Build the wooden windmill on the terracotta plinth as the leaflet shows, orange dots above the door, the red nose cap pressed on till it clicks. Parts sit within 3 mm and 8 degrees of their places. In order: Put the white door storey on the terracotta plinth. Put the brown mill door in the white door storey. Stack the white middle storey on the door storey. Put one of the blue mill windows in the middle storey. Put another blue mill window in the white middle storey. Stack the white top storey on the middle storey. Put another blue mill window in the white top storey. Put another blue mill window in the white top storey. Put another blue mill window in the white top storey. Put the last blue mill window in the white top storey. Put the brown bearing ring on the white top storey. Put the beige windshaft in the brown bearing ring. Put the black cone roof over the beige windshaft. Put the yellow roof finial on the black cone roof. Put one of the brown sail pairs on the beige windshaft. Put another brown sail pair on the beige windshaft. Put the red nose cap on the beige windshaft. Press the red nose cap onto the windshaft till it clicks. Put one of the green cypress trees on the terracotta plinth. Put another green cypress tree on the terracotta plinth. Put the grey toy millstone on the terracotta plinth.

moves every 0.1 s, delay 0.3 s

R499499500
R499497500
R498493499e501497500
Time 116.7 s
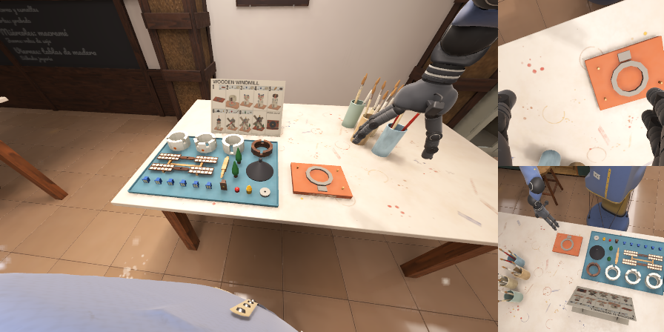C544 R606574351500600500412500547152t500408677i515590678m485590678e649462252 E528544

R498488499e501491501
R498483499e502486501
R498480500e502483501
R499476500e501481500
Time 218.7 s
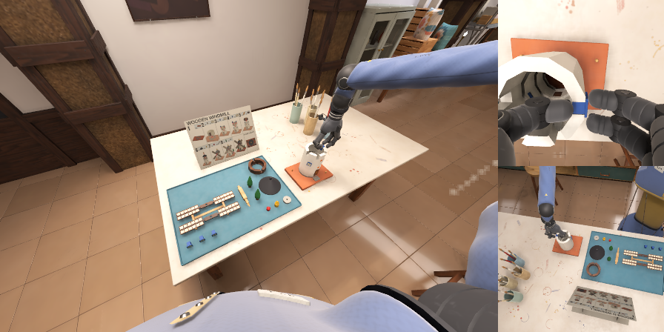C548 R599647422501600500589499545016t500479659i515518660m485518660e651519334 E497547

hold
R498487498
R494476495500502500500t500499500i500501500m500501500
R483474488500504500500
R472481479500506500500
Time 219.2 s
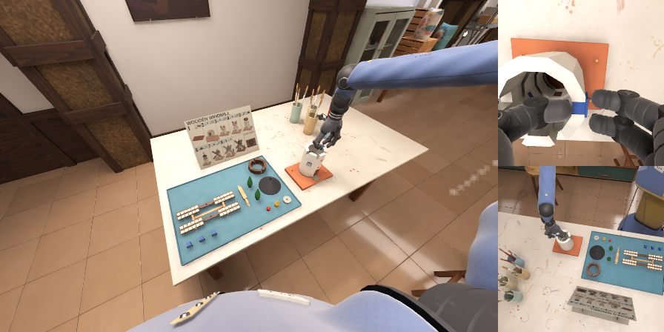C548 R599647422501600500589499545019t500478659i515520660m485520660e651519334 E497547

R463487474500508500500
R457492470500510500500e494496504
R455496468499511500500
R455499468499512500500
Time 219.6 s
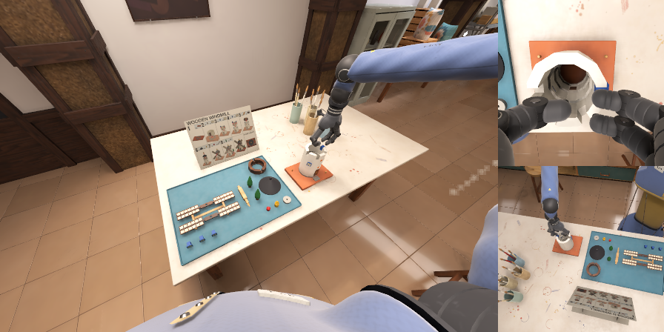C548 R590638416501600501593499538021t500478659i515521660m485521660e652515332 E497547

R455502468499513500500
R455504468500513501500
R456506468500514501500e487504513
R456508468499514501500
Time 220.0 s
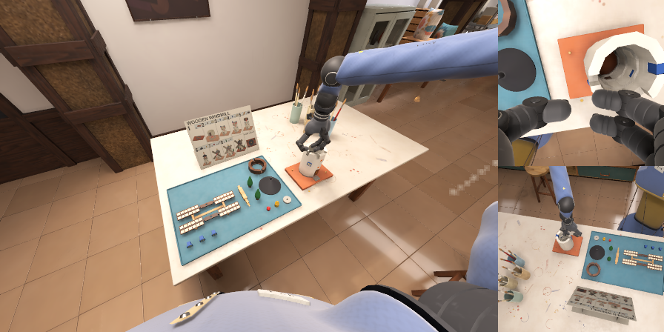C548 R572637402502600501598498521021t500478659i515521660m485521660e649514334 E497547

R455509468500514501500
R456511469500515501500
R457512469500515501500e477509519
R457513469500515500500e473508521
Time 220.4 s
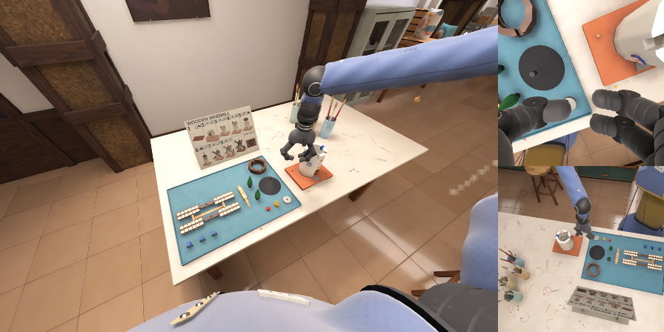C548 R552641389501600501600499500021t500478659i515521660m485521660e642515341 E497547

R457514469500516501500e472512521
R457514469500516501500
R458515469499516501500
R457516469500516501500
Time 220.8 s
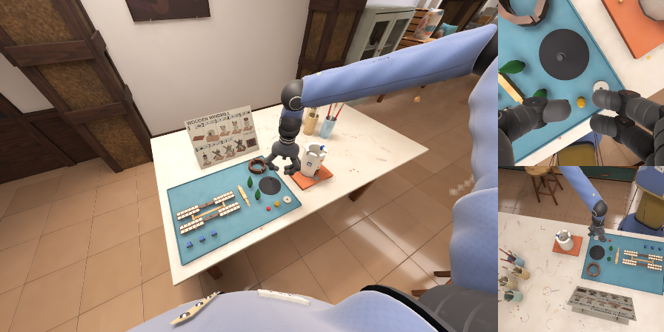C548 R534646375501600501597499477021t500478659i515521660m485521660e631518350 E497547

R457516469500515501500e462516521
R457516469500515500500e459514521
R458515469500515500500e458517519
R458516469500515501500e456520517
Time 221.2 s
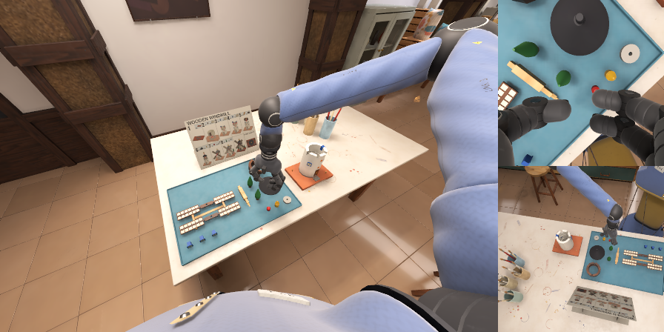C548 R516654362501600500589500454021t500478659i515521660m485521660e616524360 E497547

R458516470500514501500
R457517469500514501500
R457517469500514501500
R458516469500513500500
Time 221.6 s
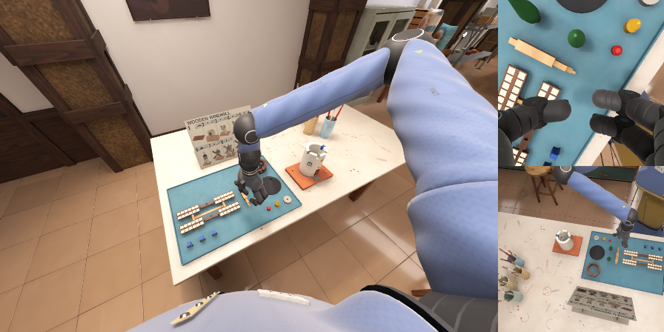C548 R498661349501600500576500435021t500478659i515521660m485521660e596530369 E497547

R458517470500512500500e447523507
R458519470500511501500e448522504
R459521470500510501500
R462521472500509501500
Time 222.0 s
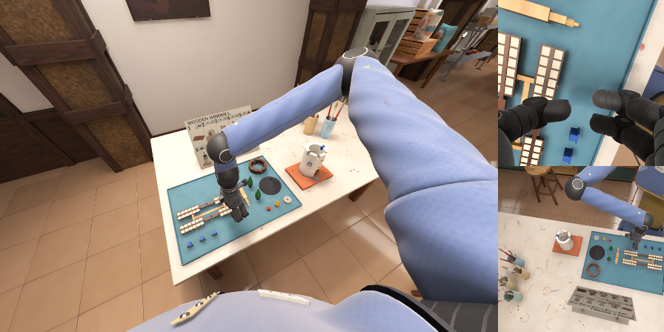C548 R480669336501600500561499421021t500478659i515521660m485521660e573540375 E497547

R471520478500507500500
R481517485501505500500
R490509492
R497502497500501501500
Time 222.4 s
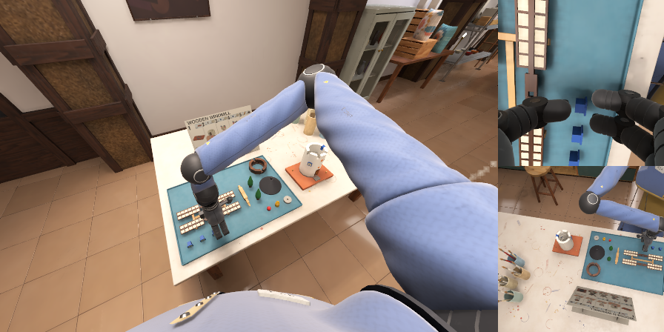C548 R463678324500600500549499413021t500478659i515521660m485521660e550550376 E497547

hold
hold
R499506499
R499513499
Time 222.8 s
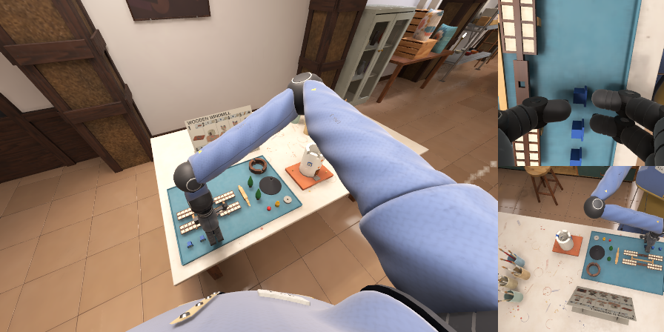C548 R460682321500600500545500411021t500478659i515521660m485521660e543555376 E497547

R500514499
R500511499
hold
R499501499
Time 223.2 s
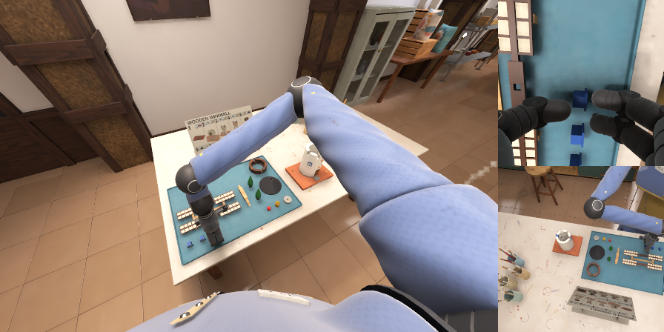C548 R460685321500600500545500411021t500478659i515521660m485521660e543558376 E497547

hold
Rt500505500i500494500m500495500
hold
Rt500505500m500495500
Rt500504500i500494500m500495500
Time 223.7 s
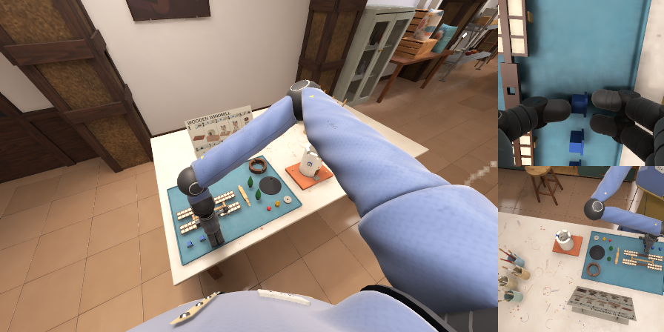C548 R460688321500600500545500411021t500478659i515521660m485521660e543561375 E497547

Rt500498500i500499500m500495500
Rt500500499i500498499m500499499
Rt500502498i500498498m500498498
Rt500503498i500498498m500500498
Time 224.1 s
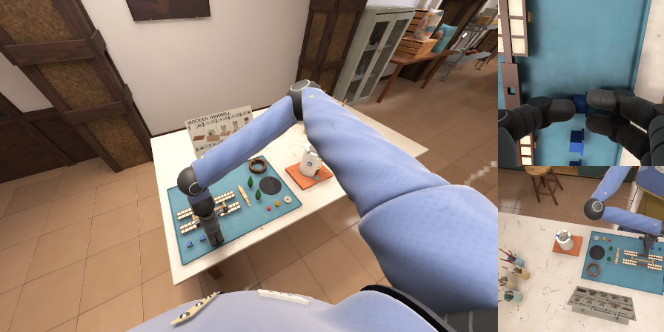C548 R460688321500600500545500411011t500482659i515515661m485516661e543560375 E497547

Rt500504498i500497498m500498499
hold
Rt500505498i500496498
Ri500495498m500497499
Rt500506497
hold
Rt500507497i500494498m500496499
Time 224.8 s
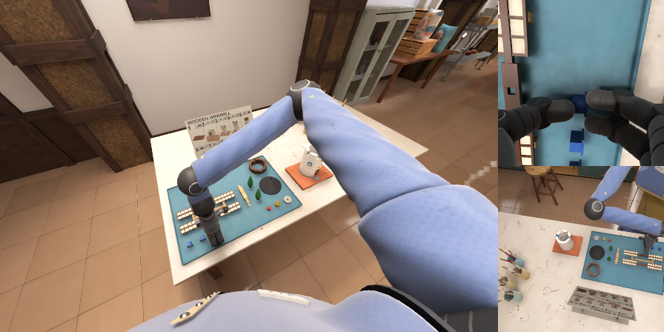C548 R460688321500600500545500411011t500482659i515515660m485515660e543560375 E497547

R499500499
hold
R499501499
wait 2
R500489500
R502476501
R511470506500499500500e520475503
R522470513499498500500e533472502
R532472520499497500500
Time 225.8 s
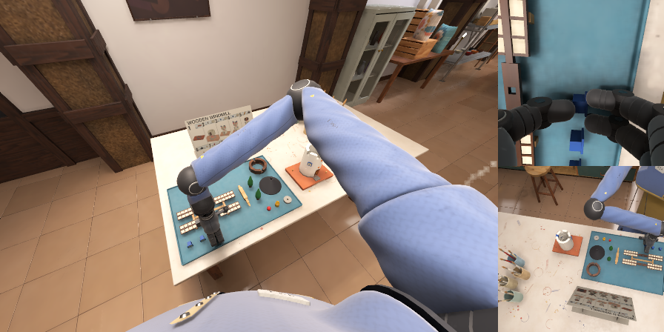C547 R460687321500600500545500411011t500482659i515515661m485515660e543559376 E497547

R538474523500496500500
R540476524500496500500
R540478525500496499500
R539480526500496499500e553478491
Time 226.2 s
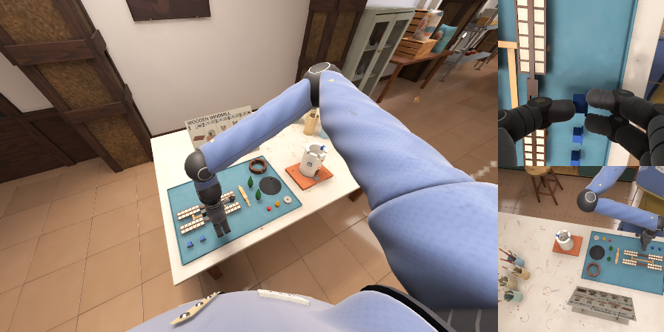C547 R469674327499600500548500412010t500482659i515515661m485515661e557548376 E497547

R540480525500496499500e555479489
R541480525500495499500e555482486
R541481525500495499500e556483484
R541482525500495499500e553484481
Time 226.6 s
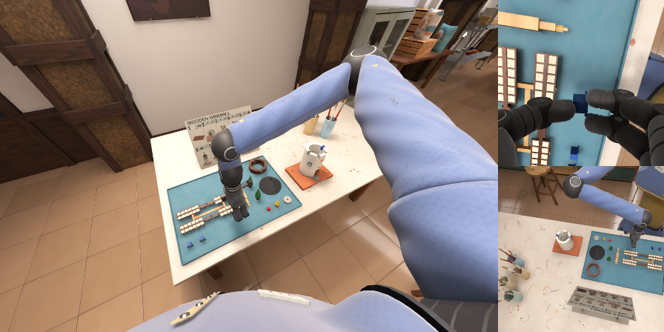C548 R486664338499600500553500415010t500482659i515515661m485515661e580538374 E497547

R541481526500495499500e551483479
R541482525500495499500e549487478
R540480526500495500500e548488476
R540481525500495500500e544490475
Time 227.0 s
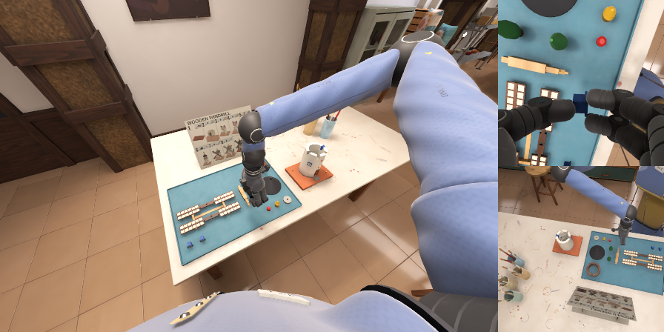C548 R505656350499600500560500420010t500482659i515515661m485515661e603529366 E497547

R541481525500495499500e543489474
R542482525501495499500e538491474
R542482526501495499500e536493474
R542484526500495499500e533495475
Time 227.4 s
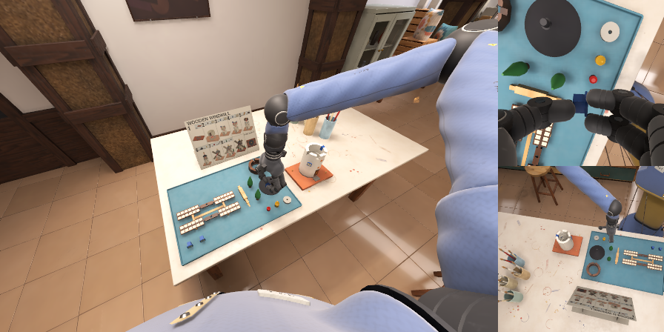C548 R520650360499600499565500424010t500482659i515515661m485515661e624524356 E497547

R541485526500495499500e529493476
R541485526500495499500e523481476
R542486526500495499500e520481477
R542487526501495500500e520491478
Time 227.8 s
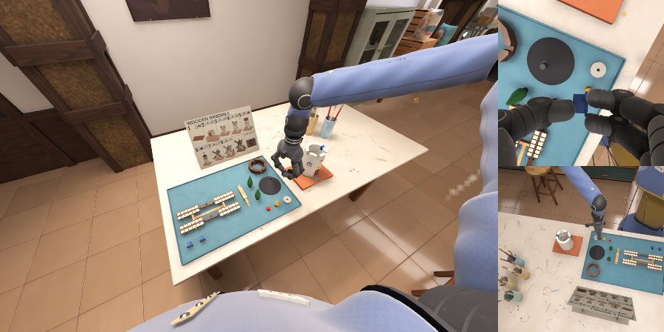C548 R541641373499600500572500430010t500482659i515515661m485515661e640520344 E497547

R543490526501495499500e520499481
R544492526500496499500e517502484
R543495527500496499500e515503486
R542497527501496499500e513504488
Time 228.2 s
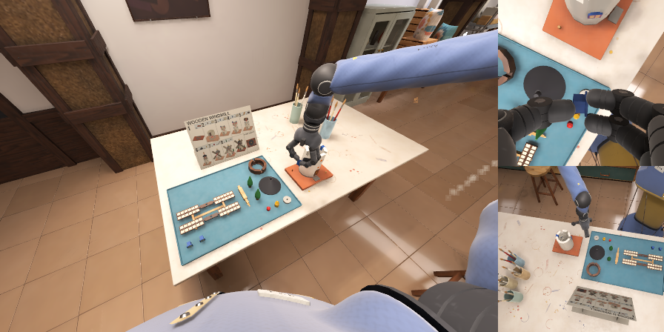C548 R560636385499600500577500436010t500482659i515515661m485515661e649514334 E497547

R542499527501496499500e512506490
R542501526501496499500e508507494
R540505524501497499500e506506496
R530509518501498499500e504509499
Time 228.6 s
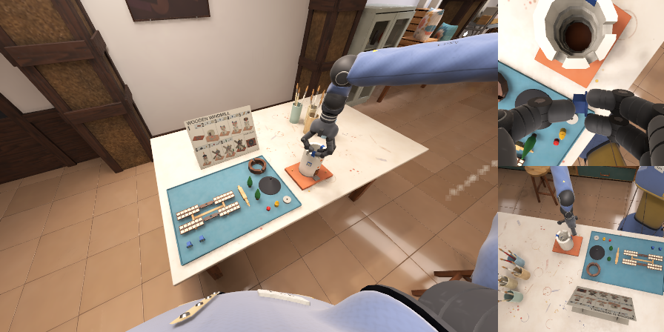C548 R579634398499600499581500441010t500482659i515515661m485515661e656514327 E497547

R518511511e504515501
R508507504
hold
R499498499
